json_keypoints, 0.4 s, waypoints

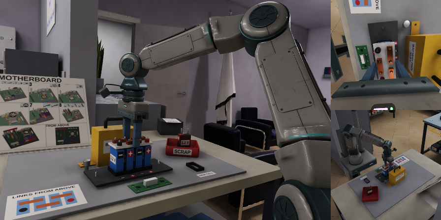R 535 117 110, 0 0 -100, 100 9 0, 53. Base. Camera -85 383 289, 85 -52 -12, -52 -85 6
{"arm": {"points": [535.2, 117.3, 230.1, 498.8, 114.0, 110.2, 571.4, 120.5, 110.1]}, "base": [0.0, 0.0, 0.000]}

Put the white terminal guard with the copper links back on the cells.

{"arm": {"points": [535.2, 117.2, 226.0, 501.7, 114.2, 106.0, 568.4, 120.2, 105.9]}}
